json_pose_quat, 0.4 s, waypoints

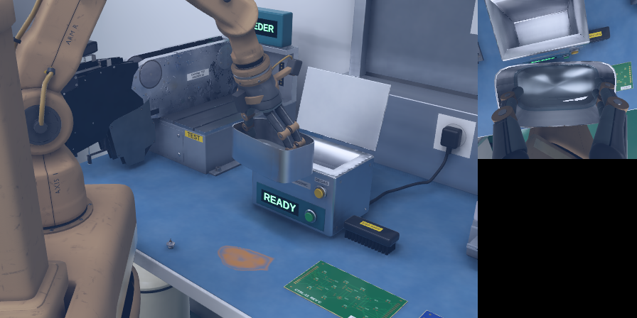R 215 -331 1068, 19 -28 -94, -81 -59 1, 101, tips 0 -57 122, 10 58 123, -10 58 123. Camera -677 -239 1436, 91 -4 -41, -4 -100 0
{"arm": {"position": [0.215, -0.331, 1.068], "rotation": [0.080, 0.878, -0.447, 0.150], "gripper": 0.101, "thumb": [0.000, -0.057, 0.122], "index": [0.010, 0.058, 0.123], "middle": [-0.010, 0.058, 0.123]}}

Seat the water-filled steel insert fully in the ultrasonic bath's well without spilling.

{"arm": {"position": [0.281, -0.388, 1.075], "rotation": [0.076, 0.898, -0.403, 0.156], "gripper": 0.106, "thumb": [0.000, -0.083, 0.107], "index": [0.010, 0.083, 0.110], "middle": [-0.010, 0.083, 0.110]}}
